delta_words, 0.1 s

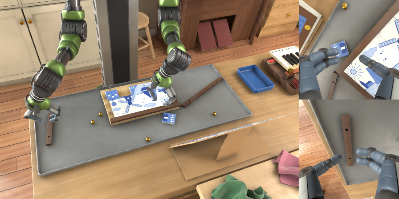R -400 874 670, 3 100 1, 98 -4 20, 30, tips 0 -24 129, 12 23 130, -12 23 131. L 85 855 771, 0 95 -33, -79 20 58, 44, tips 0 31 131, 12 -30 131, -12 -30 131. Base. Camera 1704, 3 73 68, 100 -4 0

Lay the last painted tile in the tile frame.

R near 1t500500500i500500500m500500500 L right 26 down 10 near 15 tipaway 10 ccw 14 tipleft 3 open 7t500503501i500496501m500497501 B500500500
